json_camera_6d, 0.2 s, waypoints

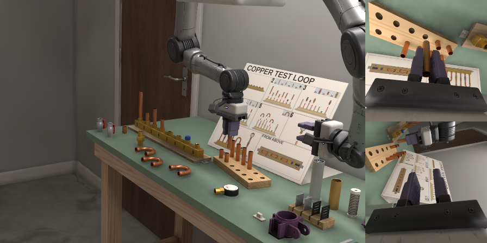R 338 28 1310, -57 -23 79, 4 -97 -25, 27. L 160 34 1579, -4 97 25, -60 -23 77, 14. Base. Camera 586, 5 -96 -26
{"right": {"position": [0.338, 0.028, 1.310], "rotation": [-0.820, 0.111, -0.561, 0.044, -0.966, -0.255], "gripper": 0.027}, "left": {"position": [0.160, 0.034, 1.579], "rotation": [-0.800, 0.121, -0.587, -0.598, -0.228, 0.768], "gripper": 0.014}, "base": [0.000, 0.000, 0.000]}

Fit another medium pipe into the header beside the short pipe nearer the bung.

{"right": {"position": [0.338, 0.028, 1.310], "rotation": [-0.821, 0.110, -0.561, 0.044, -0.966, -0.255], "gripper": 0.026}, "left": {"position": [0.130, 0.020, 1.619], "rotation": [-0.806, 0.119, -0.580, -0.591, -0.230, 0.773], "gripper": 0.000}, "base": [0.000, 0.000, 0.000]}
